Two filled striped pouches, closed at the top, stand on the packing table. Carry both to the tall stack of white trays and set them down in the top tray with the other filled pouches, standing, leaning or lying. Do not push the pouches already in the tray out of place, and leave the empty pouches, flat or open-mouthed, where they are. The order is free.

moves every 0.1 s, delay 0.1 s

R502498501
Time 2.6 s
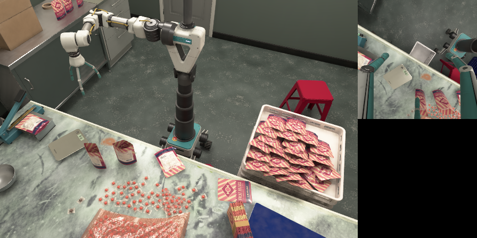C549 R357751544500600500592500461175t500404700i583548700m417548700e374692633

R507498495500499500500
R515499486500497500500
R525499474500494500500
R533499465500492500500
R540498457500490500500
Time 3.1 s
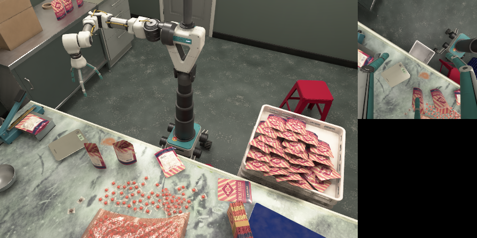C549 R361751539500600500593500465175t500404700i583548700m417548700e373692630

R545498452500488500500
R548498449500487500500
R550499447500486500500
R551499447500485500500e494510443
R552499447499485500500
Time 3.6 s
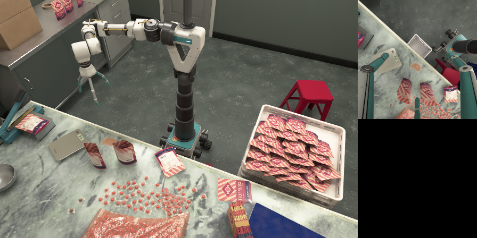C549 R379750519500600501598500481175t500404700i583548700m417548700e368697610

R553501449499484500500
R554504452499484500500
R557509456500483500500
R560513461500483500500
R562517466500483500500
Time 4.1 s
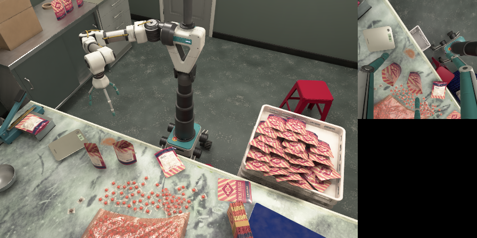C549 R401753499500600500600500504175t500404700i583548700m417548700e369701584

R563521470499483500500e514513454
R564523473499482500500
R564524475499482500500
R565525475499482500500
R565525476500482499500
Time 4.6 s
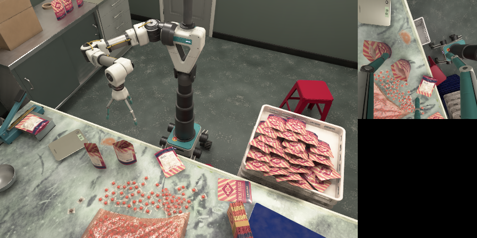C549 R426762486499600500596501529175t500404700i583548700m417548700e376707562

R565525475500482499500
R564525475500483500500
R564525475499483500500
R564525476499483500500
R564525476499483500500e538513461
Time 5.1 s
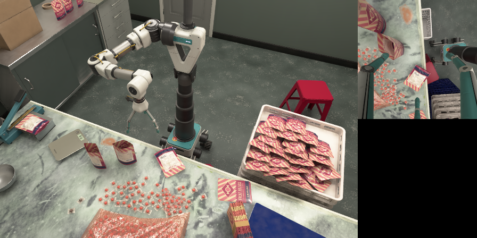C549 R452773475500600501586500552175t500404700i583548700m417548700e388714542

R563527476499484500500e540513463
R559533477499484500500e540514467
R553541480499485499500
R542549485499485499500
R529555490499486499500
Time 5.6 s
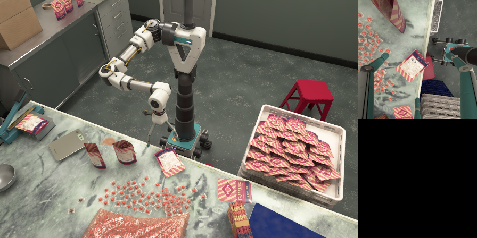C549 R476786466500600500571500570175t500404700i583548700m417548700e405720526

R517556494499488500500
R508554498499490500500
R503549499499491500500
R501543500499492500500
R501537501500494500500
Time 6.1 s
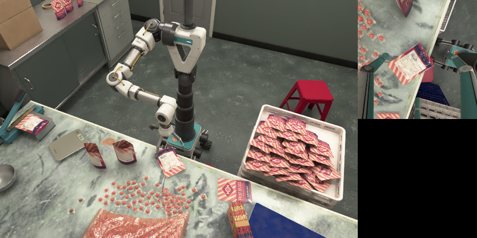C549 R482809463500600500559500581175t500404700i583548700m417548700e413730524

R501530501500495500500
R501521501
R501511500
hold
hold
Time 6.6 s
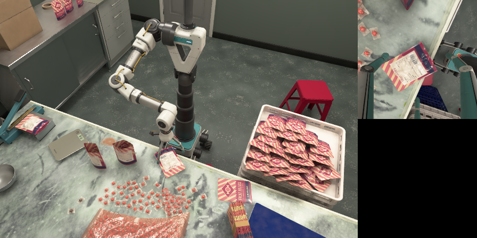C549 R482819463500600500554500584175t500404700i583548700m417548700e415735526

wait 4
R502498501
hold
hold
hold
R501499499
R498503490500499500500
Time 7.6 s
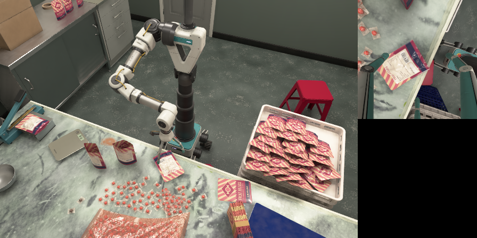C549 R482819464500600500555500584175t500404700i583548700m417548700e415735526

R494508481
R493517475
R493524477499499501500
R495529485499499501500
R498530492
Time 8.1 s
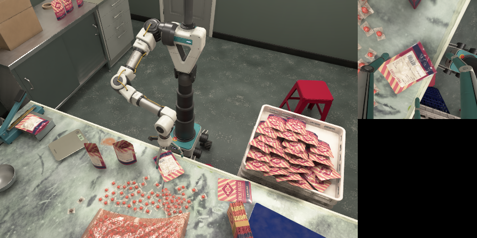C549 R480823457500600500554500584175t500404700i583548700m417548700e419736524

R500526497
R501522500
R502514501
hold
hold
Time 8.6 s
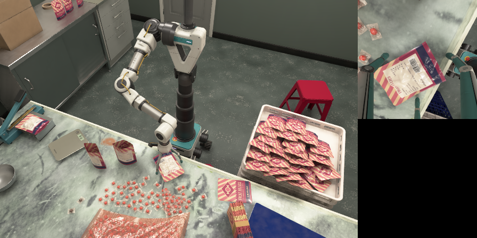C549 R479834455500600500553500585175t500404700i583548700m417548700e422740524

hold
hold
Rt500505500i495497500m505497500
Rt500511500i491495500m509495500
Rt500512500i490494500m510494500
Rt500511500i491495500m509495500
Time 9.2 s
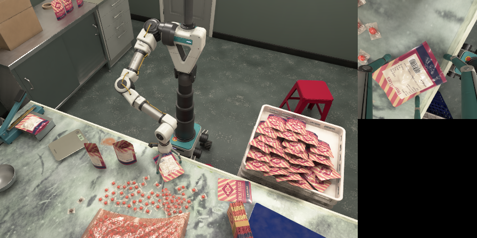C549 R479835455500600499553501585161t500413700i575543700m425543700e423741524

Rt500511500i490495500m510495500
Rt500511500i491495500m509495500
Rt500511500i491494500m509494500
Rt500511500i491494500m510494500
Rt500512500i490494500m510494500
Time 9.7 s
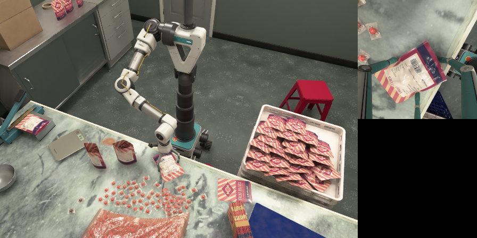C549 R479835455500600499553501585127t500431700i560535700m438536700e423741524

Rt500512500i490495500m510494500
Rt500512500i490495500m510494500
Rt500512500i490494500m510494500
Rt500511500i490494500m510494500
Rt500505500i491495500m510494500
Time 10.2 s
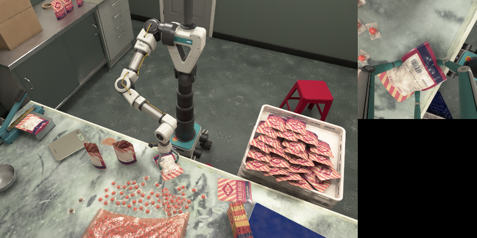C549 R479835455500600499553501585098t500447700i548528700m450529699e423741524

Rt500505500i496498500m509494500
Rt500505500i496498500m504497500
Rm504497500
hold
Ri496497500
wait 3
Rm501500500
hold
Rt500500499m500500499
Rm500499500
Rm500499500
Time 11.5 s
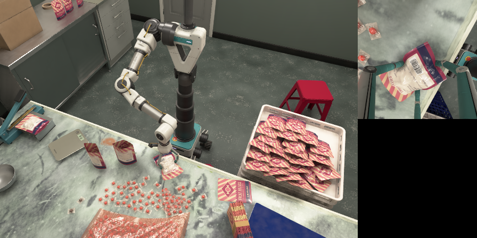C549 R479835455500600499553501585092t500450699i545526700m452528699e423741524

Rt500503500i497499499m503498500
Rt500506500i493496499m508496500
hold
Rt500506500m508496500
Rt500506500i494496500m507496500
R501496501t500506500i494496500
R501490501i493496499m507496499
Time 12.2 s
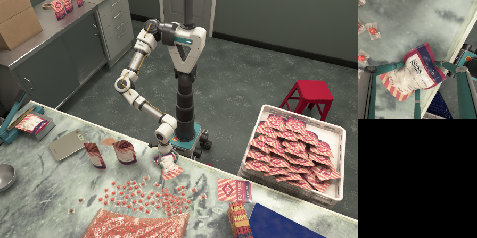C549 R479835455500600499553501585085t500453699i542524699m456526700e423741524

R500483501t500506499m507496499
R500476500i493496499m507496499
R500469500t500505500i495497500
R501463500501500500500t500503500m504497500e491481495
R501460501i497498500m503498500
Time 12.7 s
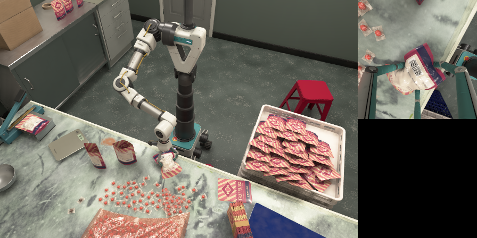C549 R479828455500600499553501585077t500457699i538522699m459524699e420738524

R501460500
R501464501t500502500i498499500m502499500
R501467501
R501474501t500501500i498499500
Ri498499500m502499500
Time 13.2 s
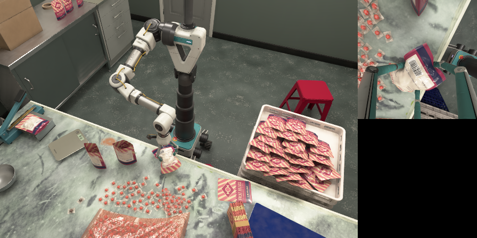C549 R479813455500600500553500585078t500457699i539522699m458524699e417731522

hold
Ri498499500
hold
hold
hold
hold
Ri498499500
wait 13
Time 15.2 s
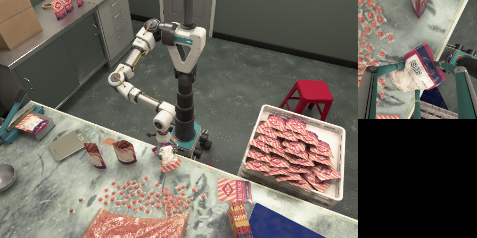C549 R478810455500600500553500585080t500456699i540523700m458525700e416729522

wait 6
R502487501499503500500
R502475501499507501500
R502460501498512501500
R501451501498516502500
R499444501498519502500
R496441502497521502500
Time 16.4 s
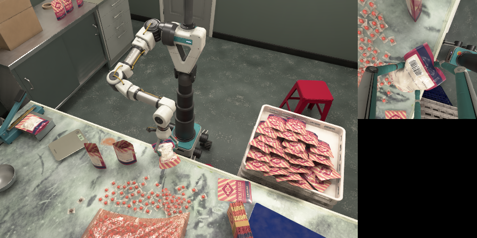C549 R478800455499600498562502578080t500456699i540523700m458525700e415726521

R488443503497522503500
R477450505497523503500
R466462506497523503500e477482511
R457474508497523503500e472487517
R453485508497523503500e471492521
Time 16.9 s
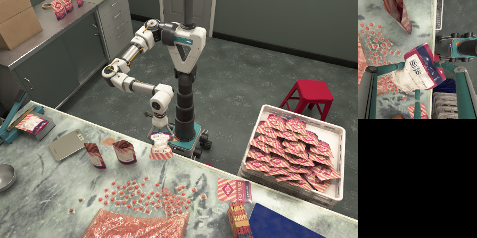C549 R472778456494600495583508555080t500456699i540523700m458525700e409717522

R451493509497523503500
R452496508497523503500
R452499508497523503500
R453499508497523503500
R453499508497523503500
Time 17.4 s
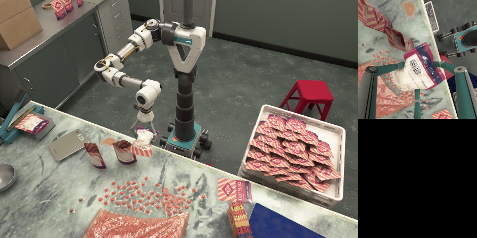C549 R451775459489599493596513525080t500456699i540523700m458525700e398715531

R454499508497523503500
R454498508497522503500
R454499508497523503500
R454498508497523503500
R454499508497523503500
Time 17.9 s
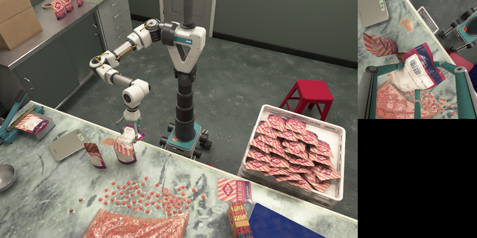C549 R431775462483598494598516492080t500456699i540523700m458525700e390716540

R454499508497523503500
R454499508497523504500
R454498507496523504500e487497519
R453498507496523504500e487496519
R453498507496523503500
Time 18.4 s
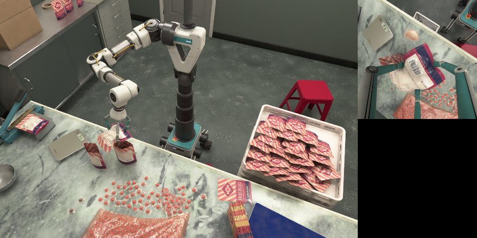C549 R411775465477597496590519460080t500456699i540523700m458525700e385716548

R452498508497523503500m502498500
R451498508497523503500
R451499508497522503500
R450499508496523503500
R448499508496523503500
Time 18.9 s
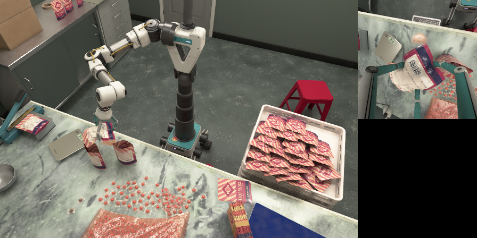C549 R390775468473596500571520433080t500456699i540523700m457525700e380715555

R447498508496523503500
R448498508497521503500
R450498508497520503500e496496506
R453498507498518503500e497495505
R456498507497516503500
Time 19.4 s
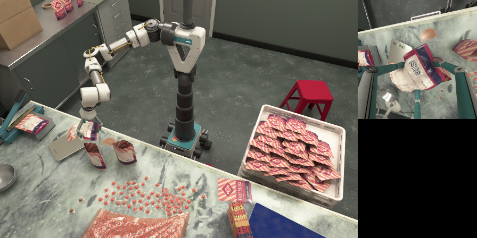C549 R368775471470595504546518413080t500456699i540523700m457525700e378715559

R460498506498514503500
R464498506498512502500
R470498505498510502500
R476498504498508501500
R485498503499505501500
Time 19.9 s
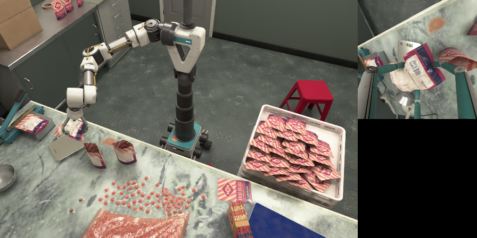C549 R351775474469595508527517405080t500456699i540523700m457525700e377713560

hold
R499497501500501501500
hold
hold
hold
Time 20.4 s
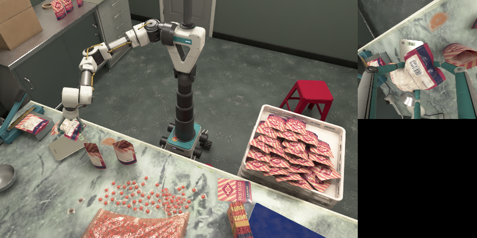C549 R346775475468594509522516404080t500456699i540523700m457525700e377713560

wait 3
R503498500
hold
hold
R502498501
hold
hold
B498500501
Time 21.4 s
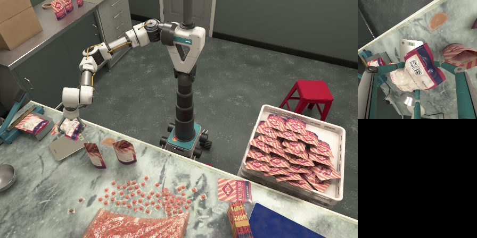C549 R347775475468594509522516404080t500456699i540523700m457525700e377713560

B490498505
B477494512
B462490519
B450487524
B443485528
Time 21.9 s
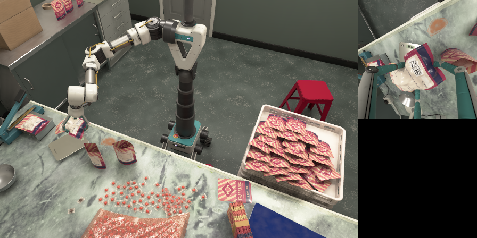C549 R353775479468594508526517405080t500456699i540523700m457525700e379713565

B440484530
B441485529
B446487526
R502497500500500500500 B456489522
B470492516
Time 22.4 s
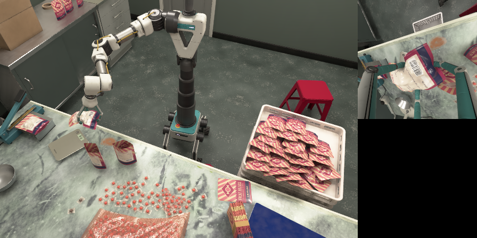C549 R368775495467594504535516408080t500456699i540523700m457525700e386713582

B485497508
B495502505
R503499499 B497509509
B494516518
B490525527
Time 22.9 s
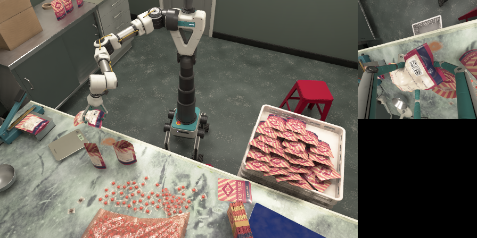C549 R374776495468595503539516409080t500456699i540523700m457525700e389713585

B487532537
B483539545
B479545553
B476551559
B474555565
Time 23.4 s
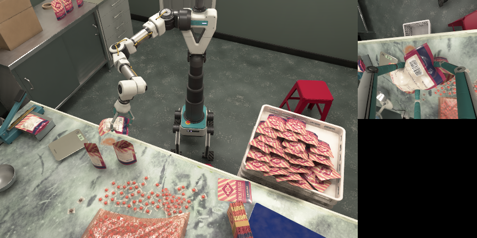C549 R418775479468595498552516416080t500456699i540523700m457525700e416713571

B472559570
B470562574
B469565577
B468566579
B467567580
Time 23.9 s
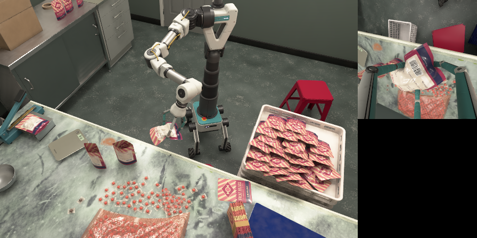C549 R495775468469595490572516433080t500456699i540523700m457525700e467713556

B467567579
B468565577
B469563575
B471560571
B474556566
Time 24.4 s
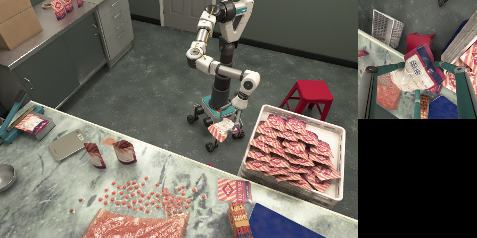C549 R576775478473594482588517455080t500456699i540523700m457525700e525713556

B476551561
B479546555
B482540547
B485533538
B488526530
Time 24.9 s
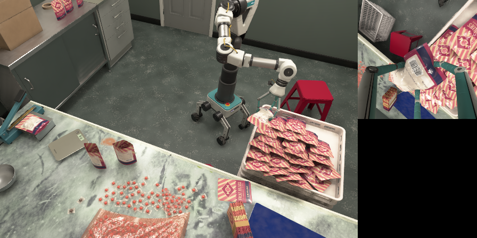C549 R632775499477594476595517473080t500456699i540523700m457525700e568713566

B492518521
B496510512
B501504507
B511504510
B525508520
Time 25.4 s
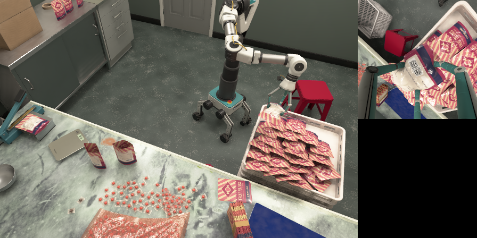C549 R646775507479594475596516479080t500456699i540523700m457525700e581713571

B538515531
B548520541
B555523547
B559524550
B559523550
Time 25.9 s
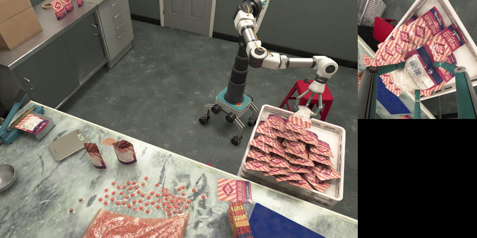C549 R694775502482595473598516492080t500456699i540523700m457525700e617713558

B555521548
B547517541
B537513532
B524508521
B511504510
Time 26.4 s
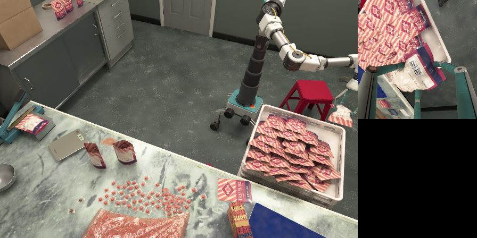C549 R747775504486594470598517506080t500456699i540523700m457525700e664713548

hold
hold
hold
hold
hold
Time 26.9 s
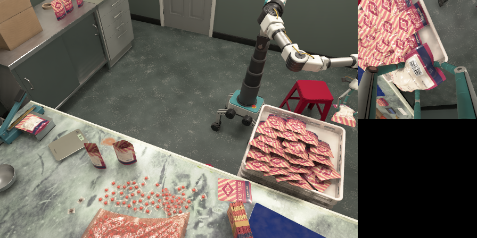C549 R749775503487595470598516507080t500456699i540523700m457525700e669713547

hold
hold
hold
hold
hold
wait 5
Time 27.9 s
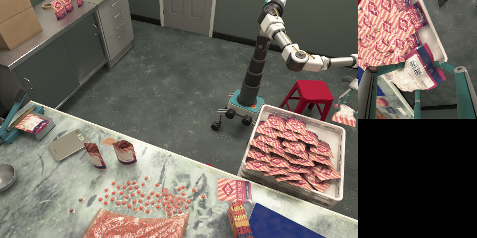C549 R749775504487595470598516507080t500456699i540523700m457525700e669713547

hold
hold
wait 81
R498509499
R496521497
R493537494500501500500
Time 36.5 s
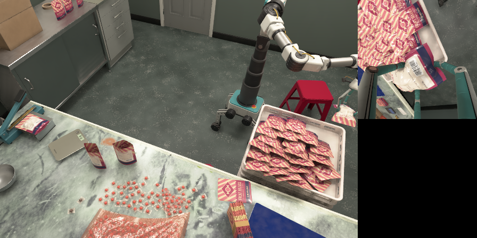C549 R749776504487595470598516507080t500456699i540523700m457525700e669713547

R492546492
R491555490
R491560489500501500500
R490563488
R490562489e505522508
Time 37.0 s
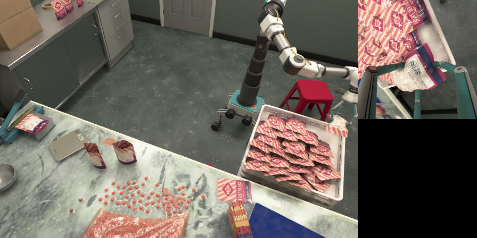C549 R746797499486595471598517506080t500456699i540523700m457525700e668721549

R492558492499501500500
R494553495
R497547498
R498541500
R499535501
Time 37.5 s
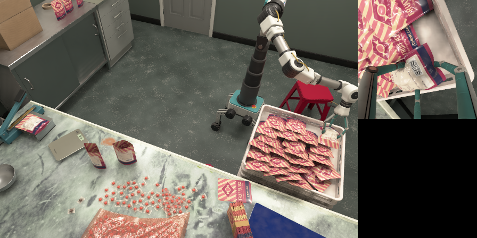C549 R744821496485595471598517505080t500456699i540523700m457525700e671730553

R499530501
R499524502
R499518502
R500510502
hold
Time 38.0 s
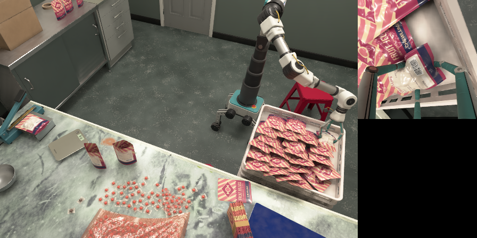C549 R743833496485594471598517505080t500456699i540523700m457525700e675735557

hold
hold
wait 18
Rt500500501i499499500m501499500
Rt500489502i508504501m493504501
Rt500474501i521512501m481511501
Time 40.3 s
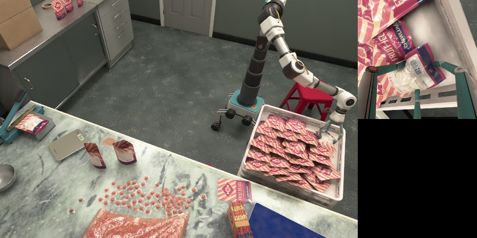C549 R743834496485594471598517505081t500456700i541523700m457525700e675736557

Rt500468499i526515499m476514499
Rt500474497i519512498
Rt500482497i516510497
R498501502500500500500t500489498i513508498
Rt500493499i512507498
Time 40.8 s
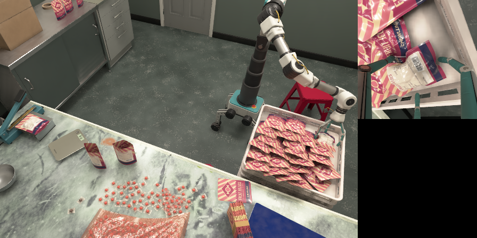C549 R744833496486595471599516505144t500419699i564537700m431540699e675736557

R499499503t500496499i511506498
R500493505t500498499i509506498
R501484508t500499500i508505498
R503472510t500501500i502501499
R504461512500502499500i495497501e492484490
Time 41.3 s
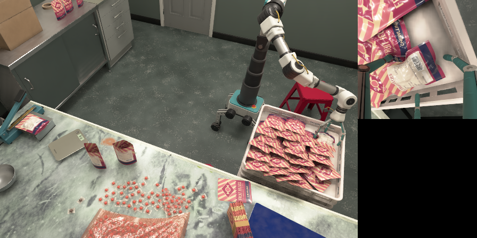C549 R744832497486595471599516505156t500415698i577545698m431540699e674735556

R505452513503506497500t500502500i493496501e492479488
R504445513507511495500t500503501i495497502
R501443512510515493500t500503501i497498501
R499443509511517492500
R496446506510517492500t500501500
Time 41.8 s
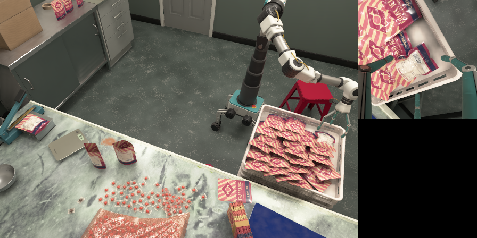C549 R746813501488597477599511496149t500418699i570541699m431540699e669727551

R495450505510516493500
R495454503509515493500
R495458503508513494500
R494462503507512495500
R495465503506510496500
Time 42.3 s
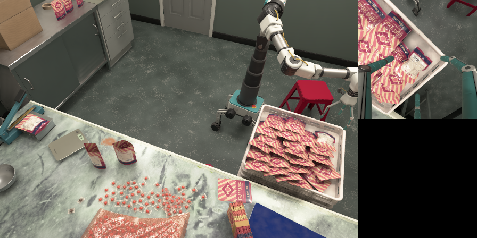C549 R745794504495600492597502475147t500420699i569540699m431540699e663720548

R495468502505508496500
R497474502504506497500
R497484503
hold
R499496502
